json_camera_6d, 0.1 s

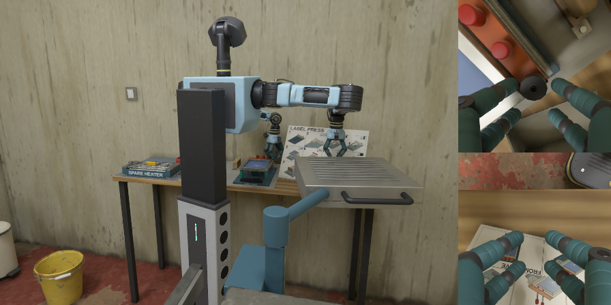R 498 15 1516, 2 97 25, -96 -5 27, 21, tips 19 -18 131, 19 18 131, -19 18 131, -19 -18 131. L 258 23 1847, 0 97 25, 83 -14 55, 32, tips 19 24 131, 19 -24 131, -19 -23 131, -19 23 131. Base. Camera 1426, -2 -97 -25
{"right": {"position": [0.498, 0.015, 1.516], "rotation": [-0.271, 0.243, -0.932, -0.962, -0.053, 0.266], "gripper": 0.021, "thumb": [0.019, -0.018, 0.131], "index": [0.019, 0.018, 0.131], "middle": [-0.019, 0.018, 0.131], "ring": [-0.019, -0.018, 0.131]}, "left": {"position": [0.258, 0.023, 1.847], "rotation": [-0.562, -0.205, 0.801, 0.827, -0.137, 0.545], "gripper": 0.032, "thumb": [0.019, 0.024, 0.131], "index": [0.019, -0.024, 0.131], "middle": [-0.019, -0.023, 0.131], "ring": [-0.019, 0.023, 0.131]}, "base": [0.000, 0.000, 0.000]}

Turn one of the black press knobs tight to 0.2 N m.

{"right": {"position": [0.498, 0.015, 1.516], "rotation": [-0.271, 0.242, -0.932, -0.962, -0.052, 0.266], "gripper": 0.020, "thumb": [0.018, -0.018, 0.131], "index": [0.019, 0.018, 0.131], "middle": [-0.019, 0.018, 0.131], "ring": [-0.019, -0.017, 0.131]}, "left": {"position": [0.265, 0.021, 1.855], "rotation": [-0.938, -0.074, 0.339, 0.347, -0.229, 0.909], "gripper": 0.032, "thumb": [0.019, 0.024, 0.131], "index": [0.019, -0.024, 0.131], "middle": [-0.019, -0.023, 0.131], "ring": [-0.019, 0.024, 0.131]}, "base": [0.000, 0.000, 0.000]}
